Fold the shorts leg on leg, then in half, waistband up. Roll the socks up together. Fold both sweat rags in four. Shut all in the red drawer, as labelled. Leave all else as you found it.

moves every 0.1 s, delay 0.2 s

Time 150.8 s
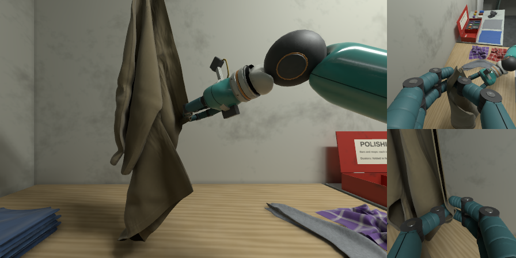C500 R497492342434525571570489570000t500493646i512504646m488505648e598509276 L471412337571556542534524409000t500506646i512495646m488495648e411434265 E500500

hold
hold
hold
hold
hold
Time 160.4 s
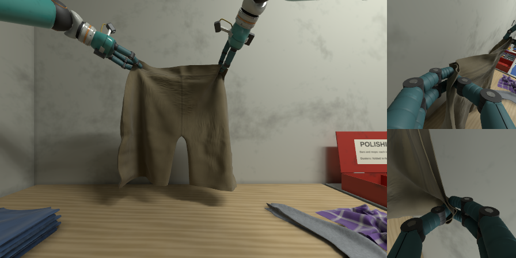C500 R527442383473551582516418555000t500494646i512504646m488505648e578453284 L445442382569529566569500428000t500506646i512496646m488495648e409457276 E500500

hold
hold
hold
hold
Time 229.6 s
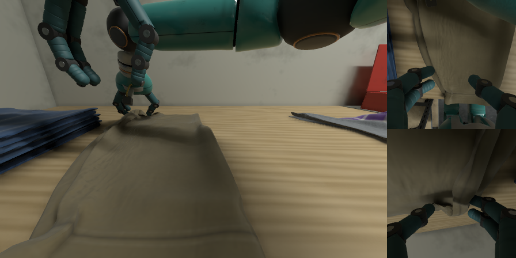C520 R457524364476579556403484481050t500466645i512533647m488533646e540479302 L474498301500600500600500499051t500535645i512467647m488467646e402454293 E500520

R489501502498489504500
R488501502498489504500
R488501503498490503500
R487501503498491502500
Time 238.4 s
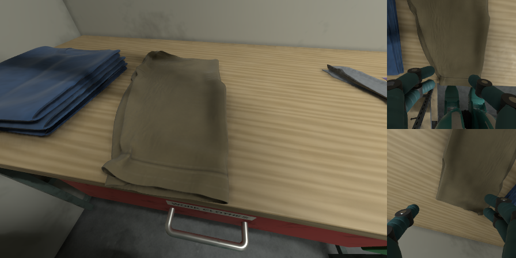C549 R515495343496598517403500476099t500441645i512558647m488557647e563463281 L487498305500600500598500481051t500535645i512467647m488467646e414458299 E510548

B489473500
B488471500
B487469500
B486467500
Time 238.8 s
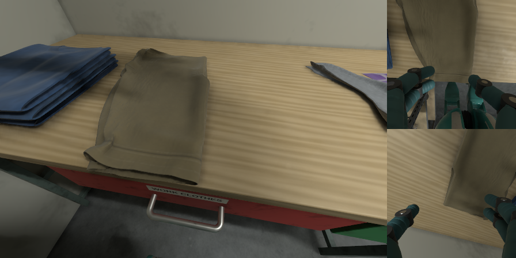C548 R513494342496598517403500475099t500441645i512558647m488557647e562461281 L486496304500600500598500482051t500535645i512467647m488467646e412456298 E510548

B485465500
B485464499
B485463499
B484462499
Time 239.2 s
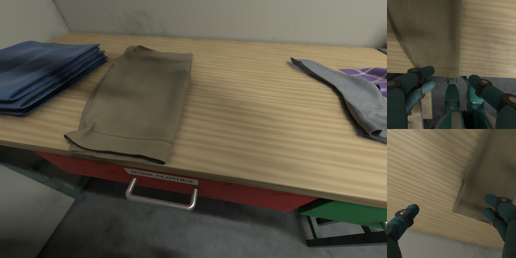C547 R515495344496598517403500476099t500441645i512558647m488557647e562462283 L487497306500600500598500481051t500535645i512467647m488467646e413457301 E510548

B484462500
B484461500
B484460500
B483460499
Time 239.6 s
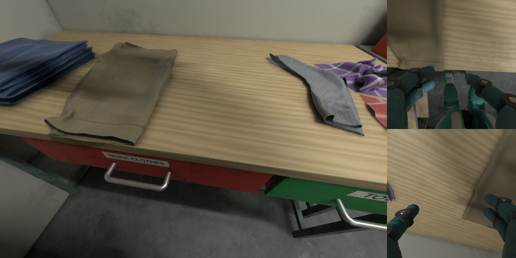C548 R513498344496598517403500476099t500441645i512558647m488557647e560465283 L485500306500600500598500481051t500535645i512467647m488467646e411460301 E510548

B483461499
B484461500
B484462500
B484463500
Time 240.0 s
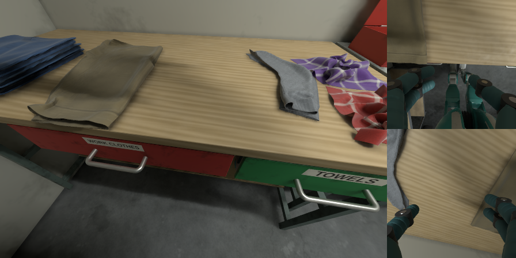C548 R513491346496598517403500474099t500441645i512558647m488557647e561458286 L486493308500600500598500482051t500535645i512467647m488467646e411453302 E510548

B485463499
B486464499
B486466500
B486468500
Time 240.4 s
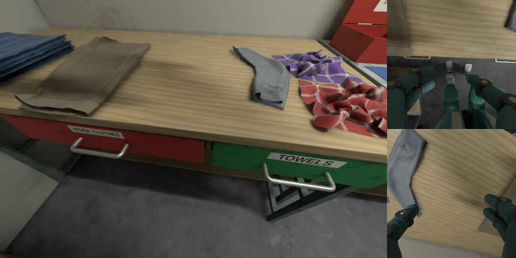C548 R514494341496598517403500475099t500441645i512558647m488557647e562461281 L487497303500600500598500482051t500535645i512467647m488467646e412456298 E510548

B487469500
B488471500
B489473500
B490476499
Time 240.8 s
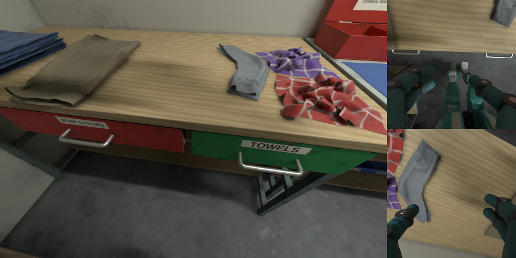C548 R516491337496598517403500475099t500441645i512558647m488557647e565459276 L489494299500600500598500482051t500535645i512467647m488467646e415454294 E510548

B491478499
B492480500
B493483500
B494486500
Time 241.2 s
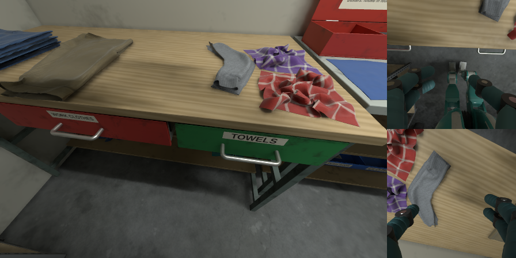C547 R512489342496598517403500475099t500441645i512558647m488557647e561457281 L485492304500600500598500482051t500535645i512467647m488467646e412451298 E510548

B495489500
B496491500
B497494500
hold
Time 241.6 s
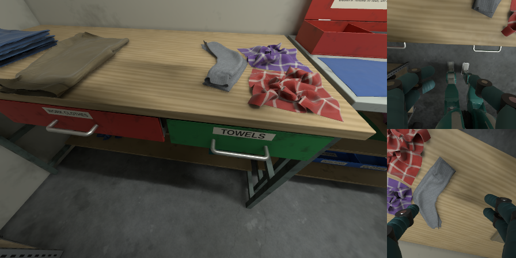C549 R517493340496598517403500475099t500441645i512558647m488557647e566461278 L490496302500600500598500482051t500535645i512467647m488467646e417456296 E510548

hold
hold
hold
hold
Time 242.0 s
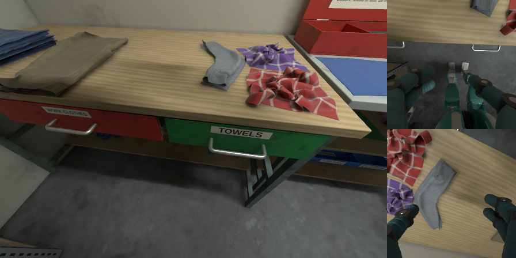C548 R516493340496598517403500475099t500441645i512558647m488557647e566461278 L489496302500600500598500482051t500535645i512467647m488467646e417456296 E510548

hold
E510492
E535474
E565453
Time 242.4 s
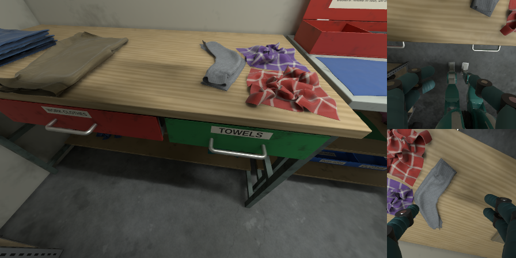C549 R516493340496598517403500475099t500441645i512558647m488557647e566461278 L489496302500600500598500482051t500535645i512467647m488467646e417456296 E510548

E585439
E585439
E562455
hold
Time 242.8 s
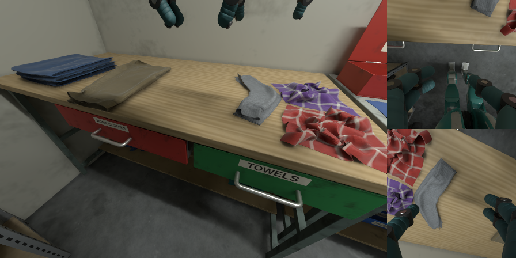C539 R536496340499598518400500496099t500441645i512558647m488557647e571463270 L501498309500600500592500462051t500535645i512467647m488467646e429458318 E528535

hold
hold
hold
hold
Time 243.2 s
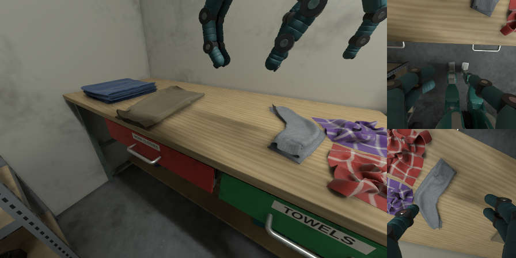C531 R557495323503598517402500518099t500441645i512558647m488557647e576462246 L516498300500600500581500442051t500535645i512467647m488467646e448457325 E535530

hold
L492502505500497499500t500502500i500498500m500498500e487495501
L484504511500493497500t500509500i500490500m500490500e472491501
L474506518499490495500t500509500e458494501
L468508522499487495500
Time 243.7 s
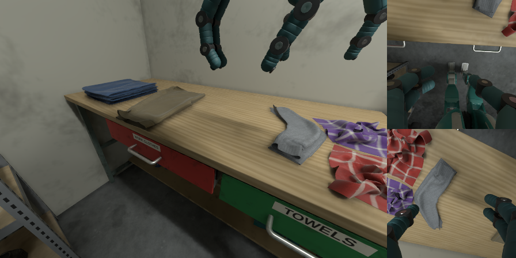C530 R557495323503598517402500519099t500441645i512558647m488557647e576463246 L513498302502600500584499446055t500537645i512464647m488464646e442455325 E535530

L465510523499486495500i500497500m500497500
L466509523499486494500
L467511523499486494500
L467511523499485494500e452503484
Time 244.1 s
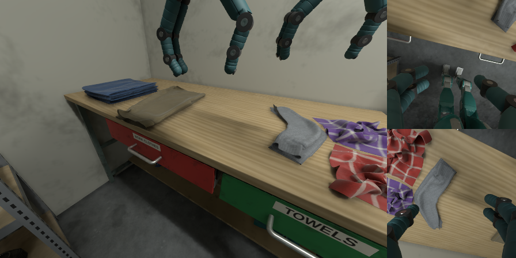C530 R557500323503598517402500518099t500441645i512558647m488557647e577468246 L499508312510599500593490464069t500544645i512457647m488457647e420461323 E535530

L468511523499485494500
L469512522499486494500
L469513521499486495500
L470512521499486494500
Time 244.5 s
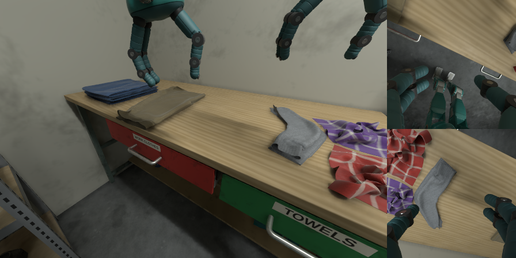C530 R557501323503598517402500518099t500441645i512558647m488557647e576469246 L485513322519598501597481486069t500544645i512457647m488457647e400462315 E535530

L471512521499486494500
L471513521499485494500
L472513521499485494500
L472514521499486494500
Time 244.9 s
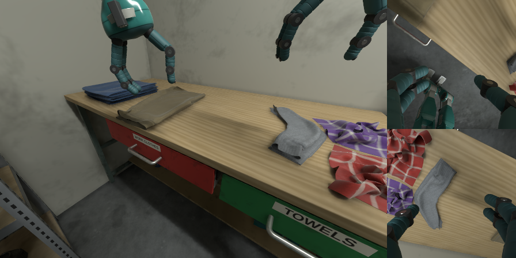C530 R557501323503598517402500518099t500441645i512558647m488557647e576469246 L474518331526596504596473505069t500544645i512457647m488457647e389458308 E535530

L473514520500486495500
L473514519502486495500
L472515520503486494500
L471517522504486494500
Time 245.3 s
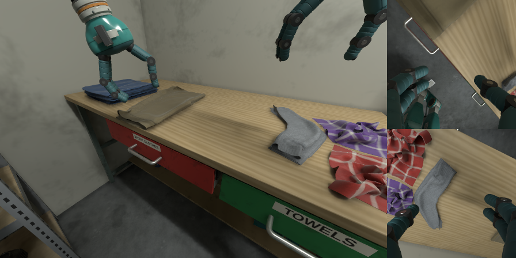C530 R557501323503598517402500518099t500441645i512558647m488557647e576469246 L461525341534593512589464528069t500544645i512457647m488457647e380449297 E535530

L471518522504486494500
L471518523504487494500
L471519523505487495500
L473519522505486495500
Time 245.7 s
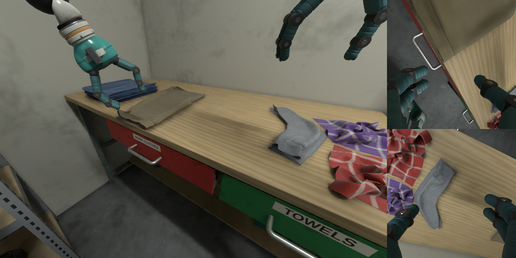C530 R557501323503598517402500518099t500441645i512558647m488557647e576469246 L450531350538590523579456542069t500544645i512457647m488457647e378445293 E535530

L475519521504486494500
L477519520504486494500
L481520518505486495500
L485519516505486495500
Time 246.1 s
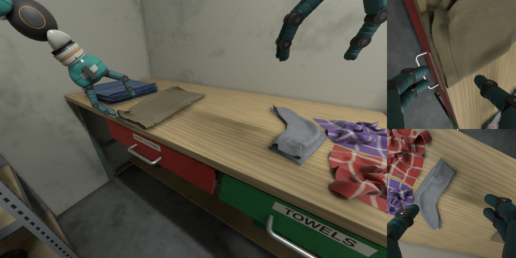C530 R557501323503598517402500518099t500441645i512558647m488557647e576469246 L438540360540584536565447554069t500544645i512457647m488457647e377446292 E535530

L490515512504488495500
L495511508503490496500
L498511506503491496500
L501512507502494497500
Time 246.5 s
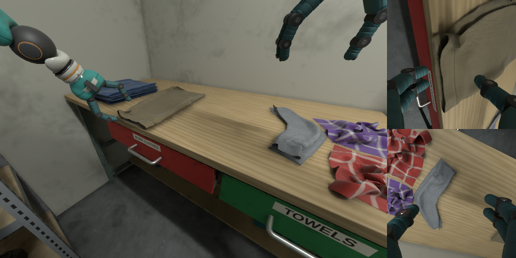C530 R557501323503598517402500518099t500441645i512558647m488557647e576469246 L433547366538579548550439561069t500544645i512457647m488457647e377450294 E535530

L503513507501497499500
L505514508
L505514508
L505511507
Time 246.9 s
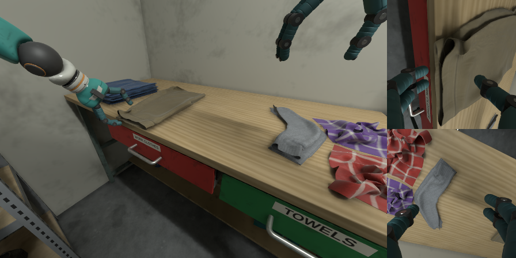C530 R557501323503598517402500518099t500441645i512558647m488557647e576468246 L434553368536577552544436563069t500544645i512457647m488457647e377456296 E535530

L504507506
hold
hold
L500500500
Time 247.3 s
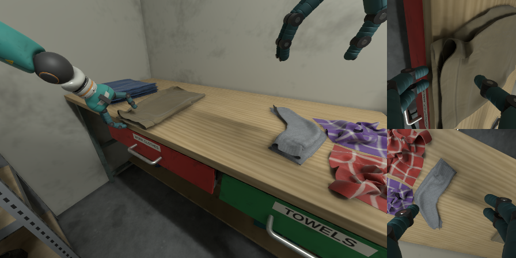C530 R557501323503598517402500518099t500441645i512558647m488557647e576469246 L436557371536577553544436563069t500544645i512457647m488457647e377462298 E535530

hold
L500501500
L500504500
L500509500
L500511500
L500510501
